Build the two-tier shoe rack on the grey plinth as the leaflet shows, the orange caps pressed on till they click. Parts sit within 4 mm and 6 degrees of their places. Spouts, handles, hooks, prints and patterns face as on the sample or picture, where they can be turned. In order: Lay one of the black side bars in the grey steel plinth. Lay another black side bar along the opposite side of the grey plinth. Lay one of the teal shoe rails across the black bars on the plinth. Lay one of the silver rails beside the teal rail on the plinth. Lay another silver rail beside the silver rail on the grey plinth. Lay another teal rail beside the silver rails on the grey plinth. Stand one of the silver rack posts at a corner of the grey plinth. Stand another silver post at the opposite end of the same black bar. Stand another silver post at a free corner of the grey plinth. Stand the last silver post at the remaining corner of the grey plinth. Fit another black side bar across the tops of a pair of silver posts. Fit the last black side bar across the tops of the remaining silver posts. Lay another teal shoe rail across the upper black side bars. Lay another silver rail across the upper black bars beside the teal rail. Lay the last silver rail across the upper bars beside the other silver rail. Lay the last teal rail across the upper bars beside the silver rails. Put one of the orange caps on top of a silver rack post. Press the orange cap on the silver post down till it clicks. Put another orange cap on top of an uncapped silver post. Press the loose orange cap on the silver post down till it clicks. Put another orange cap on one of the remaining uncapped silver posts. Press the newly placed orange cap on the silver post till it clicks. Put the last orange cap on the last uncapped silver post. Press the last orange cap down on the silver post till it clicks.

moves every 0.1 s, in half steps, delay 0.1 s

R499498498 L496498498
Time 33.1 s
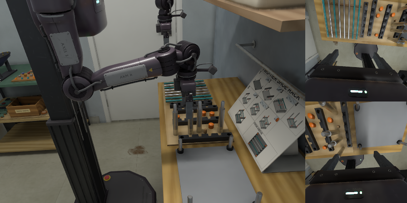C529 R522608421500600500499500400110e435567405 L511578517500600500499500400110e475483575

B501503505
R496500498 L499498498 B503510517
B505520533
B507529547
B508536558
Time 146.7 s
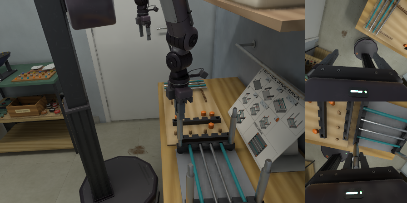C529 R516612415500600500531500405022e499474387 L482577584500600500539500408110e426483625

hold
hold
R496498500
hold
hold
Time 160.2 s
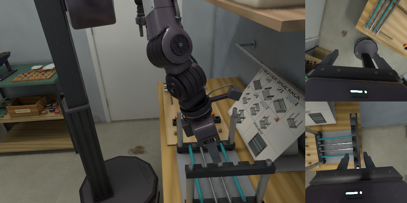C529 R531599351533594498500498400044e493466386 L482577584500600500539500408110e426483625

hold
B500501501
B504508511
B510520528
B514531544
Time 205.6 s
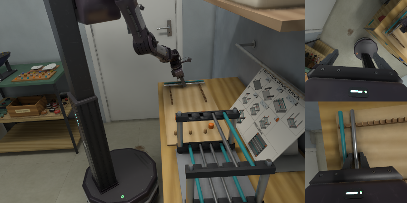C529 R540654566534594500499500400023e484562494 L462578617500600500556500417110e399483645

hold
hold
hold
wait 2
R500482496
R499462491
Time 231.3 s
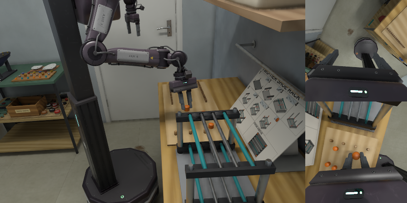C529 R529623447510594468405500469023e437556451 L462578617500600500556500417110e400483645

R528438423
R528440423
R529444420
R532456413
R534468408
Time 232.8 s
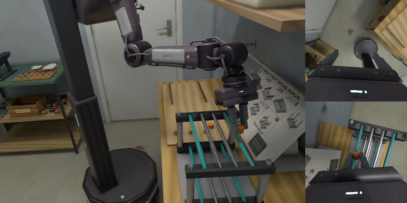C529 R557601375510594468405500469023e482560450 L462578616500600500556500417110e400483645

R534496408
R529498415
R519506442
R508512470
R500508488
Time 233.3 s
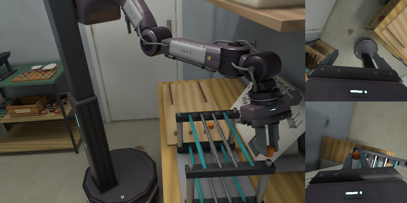C529 R566603351510594468405500469023e499544435 L463577616500600500556500417110e399483645

hold
hold
hold
R497498499
hold
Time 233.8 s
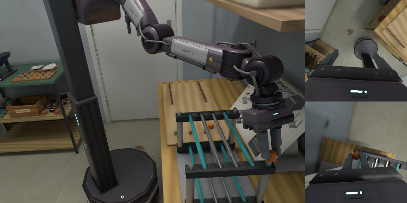C529 R566603351510594468405500469023e499544435 L462578617500600500556500417110e399483645

hold
R497496502
hold
hold
hold
R496502500
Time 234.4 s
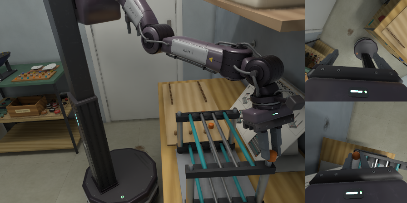C529 R566603351510594468405500469023e499544435 L462578616500600500556500417110e399483645

R494508501
R494512501
R497514499
R500514500
R498514501
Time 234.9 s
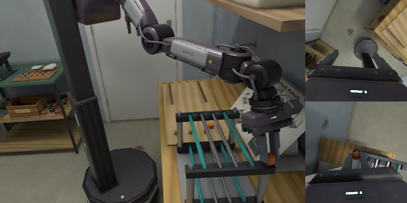C529 R566607351510594468405500469023e500543435 L462578616500600500556500417110e399483645

R496508500
hold
hold
R497502502500500500517
hold
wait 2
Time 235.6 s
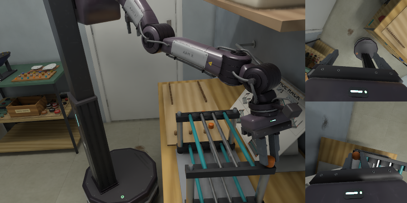C529 R566608351511594467405500469027e500543435 L462578616500600500556500417110e400483645

R497498499
hold
R497486499
R497470499
R498464497
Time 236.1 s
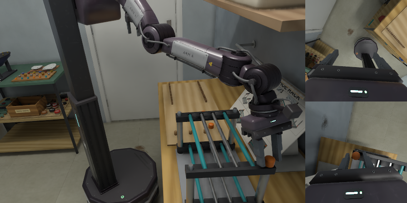C529 R566607350510594467405500469040e499544435 L462578616500600500556500417110e399483645

R500472493
R499482491
R498492497
hold
R498496501500500500460
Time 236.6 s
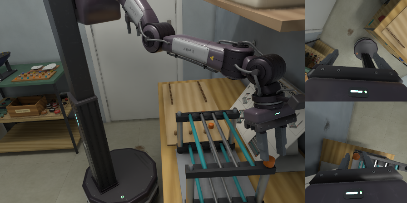C529 R566602349510594468405500469040e500542434 L462578616500600500556500417110e399483645

hold
hold
R496498500
hold
hold
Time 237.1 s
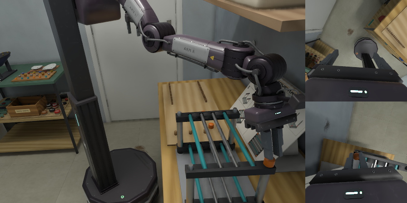C529 R566602349510594468405500469003e500542434 L462578616500600500556500417110e399483645

R498500501
R498508501
R497516502
R493526504
R491540508
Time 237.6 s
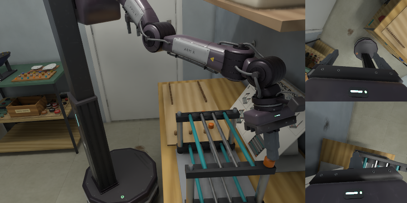C529 R566603349511594467405500469000e500542434 L462578617500600500556500417110e400483645

R487556510
R487568510
R491570508
hold
hold
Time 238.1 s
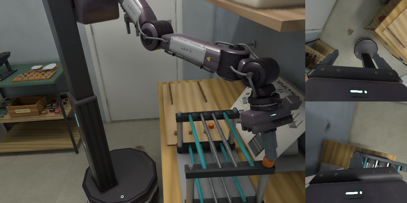C529 R566604349513592464405501469000e501542434 L461578618500600499556499417110e400483645

hold
hold
R489570509
R489566509
R490546506
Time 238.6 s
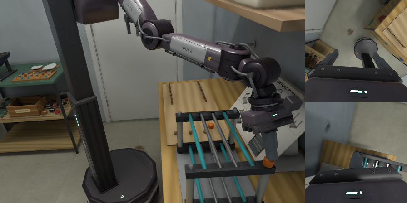C529 R566604349513592464405501469000e501542433 L461578618500600500556499417110e401483645

R493526504
R495514503
R496506500
R494496501
R495484503
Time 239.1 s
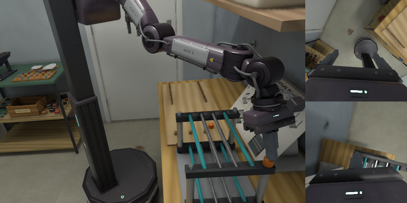C529 R566604349510594467405500469000e500543434 L462578616500600500556500417110e400484645

R499470505
R502466515
R513474546500502500500
R526484575
R530494594500504500500
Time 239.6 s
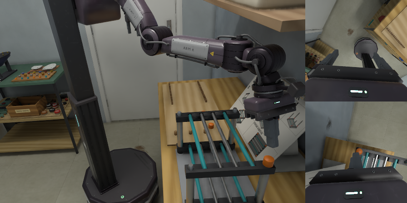C529 R569597359510594467405500470000e498547439 L462577616500600500556500417110e399483645

R528498598500508500540
R521502599500508500500
R515504600502510499500
R507504603502512499500
R502502601500512500500
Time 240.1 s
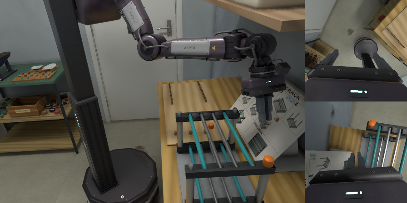C529 R576598387507594466402500479023e493555447 L462578616500600500556500417110e399483645

R496502603500512500500
R490504604500514500500
R483506601500514500500
R478510599502512499500
R473526592503510501500
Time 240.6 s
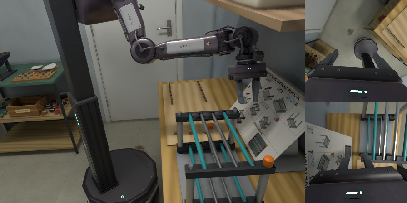C529 R573599416503594465400501491040e484558448 L462578617500600500556500417110e400483645

R470542583501510502500
R469560574500508500500
R471574564500506500500
R473580556500504500500e475516533
R473582553502504499500
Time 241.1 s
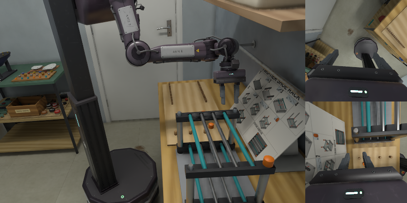C529 R565617436500594465400500498040e478561452 L462578617500600500556500417110e400483645

R468584552
R468582552500502500500
R469578549
R471572545
R477556532
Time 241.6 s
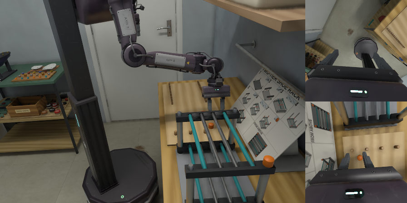C529 R557640450499594465400500500040e473565463 L462578617500600500556500417110e400483645

R483536519
R492516510
R497504502
hold
hold
R501508497502500499500
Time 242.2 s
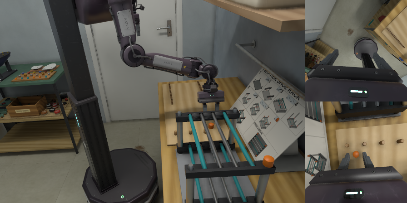C529 R555645453500594465400500500040e472565466 L462578617500600500556500417110e400483645

R502518499
R498528501
R497534502
R497528499
R499520498
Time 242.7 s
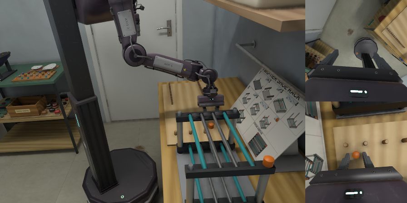C529 R555652453500594466400500500040e474566469 L462578617500600500556500417110e400483645

hold
R498502501
hold
R497500499500500500476
hold
R499498498
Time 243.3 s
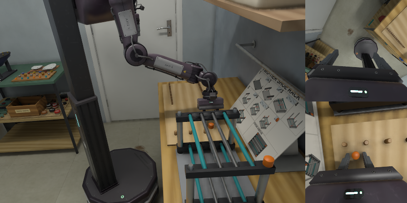C529 R555654453500594466400500500040e475566470 L462578617500600500556500417110e400483645

hold
hold
hold
hold
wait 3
R499484498
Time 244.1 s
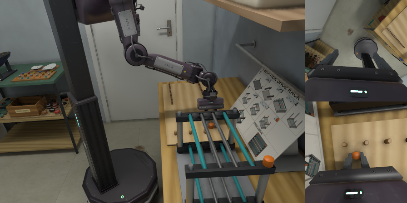C529 R555654453500594466400500500024e475566470 L462578617500600500556500417110e400483645

R500466496
R501444486
R504428475
R509418460
R511418452
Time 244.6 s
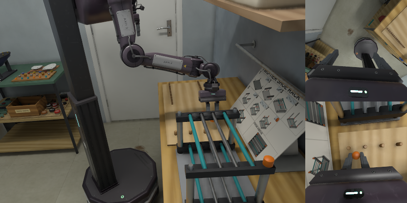C529 R556638448500594466400500500024e472565462 L462578617500600500556500417110e400483645

R512416446
R514416445
R514416445
R512418446
R515420442
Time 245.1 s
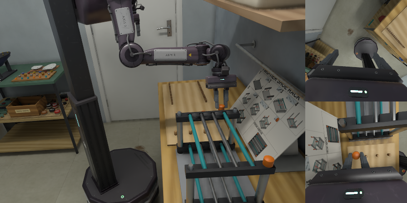C529 R561614433500594466400500500024e473561451 L462578617500600500556500417110e400483645

R514426438
R516442433
R517460431
R513486451
R505508474
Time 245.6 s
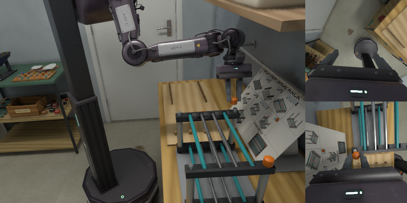C529 R565601416500594466400500500024e479559447 L462578616500600500556500417110e400483645

R500510488
hold
R497500502
hold
hold
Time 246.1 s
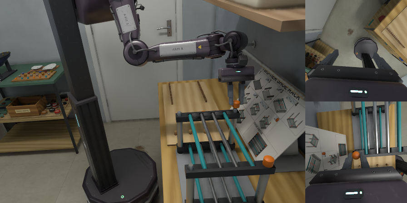C529 R566603415500594466400500500024e479559447 L462578617500600500556500417110e400483645

hold
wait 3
R498504501
R497512502
R496514500
R497514499
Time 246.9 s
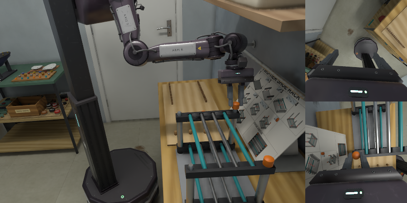C529 R565605415500594466400500500024e479560448 L462578617500600500556500417110e400483645

R497514499
R497514499
R497510499
hold
hold
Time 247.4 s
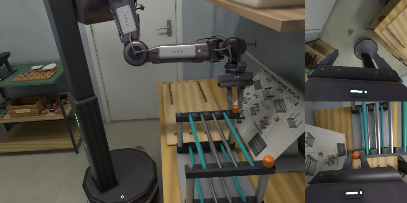C529 R566608415500594466400500500024e479560450 L462578617500600500556500417110e400483645

hold
R497504499501500502516
hold
R497504499500500500500
hold
hold
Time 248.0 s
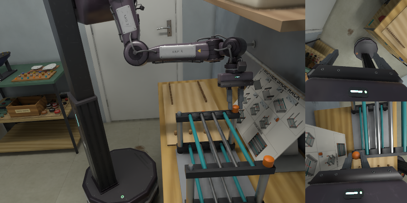C529 R565608415500594466400500500039e479560450 L462578617500600500556500417110e400483645

hold
R497488499
R497470502
R496464498
R497472490
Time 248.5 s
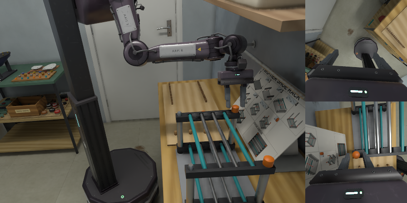C529 R565604415500594466400500500040e479559448 L462578617500600500556500417110e400483645

R498482489
R499492494
hold
R497498499499500498460
hold
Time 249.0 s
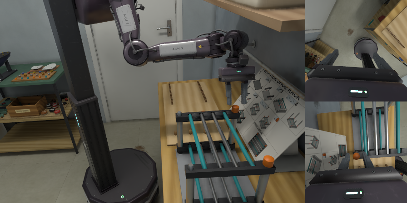C529 R566602414500594466400500500040e479559447 L462578617500600500556500417110e400483645

hold
hold
hold
hold
hold
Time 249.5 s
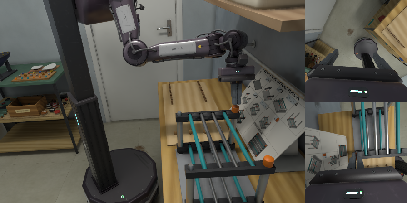C529 R565602414500594465400500500000e479559447 L462578617500600500556500417110e400483645

hold
R498500501
R497508499
R497518499
R496524500
R491532501
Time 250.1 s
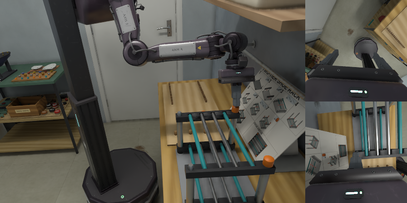C529 R565603414501594465400501500000e479559448 L462578617500600500556500417110e400483645

R490544499
R490552494
R490554494
R490554494504500507500
hold
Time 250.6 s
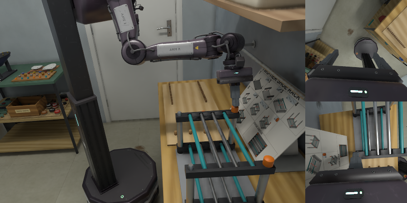C529 R565604414504593464400504500000e479560449 L461578618500600499556499417110e400483645

hold
hold
R492536495
R495520496
R497512495
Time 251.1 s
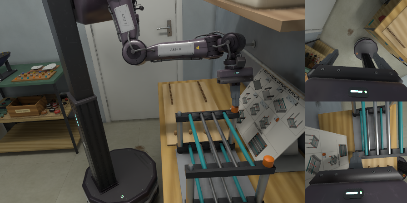C529 R565604414502594465400502500000e480560448 L462578617500600500556500417110e401483645

R496506498
R495496499
R494486501
R495478508
R493480520
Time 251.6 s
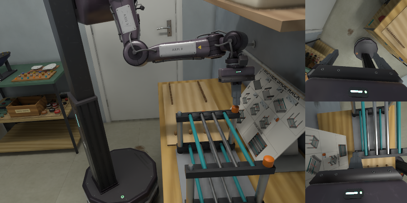C529 R565601414500594466400500500000e479559446 L462577616500600500556500417110e400483645

R487500545498494501500
R483524569497488499500
R480542579496482500500
R480552579495476499540
R481556578495472499500
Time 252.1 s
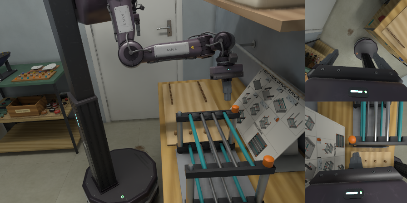C529 R561609432505593463401500486000e471560447 L462578617500600500556500417110e400483645

R483558577495470499500
R485558576493468497500
R485558576493468497500
R482558576495470499500e492498495
R483558577495472499500e501498497
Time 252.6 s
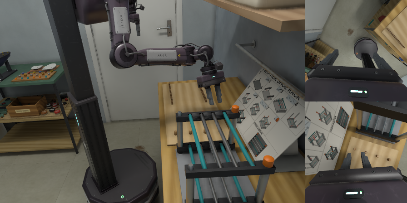C529 R557625454518590460409500458040e465561447 L462578617500600500556500417110e400483645

R483558577495474496500
R485558576495478496500
R484556575499484498500
R484550567499490498500
R487538552
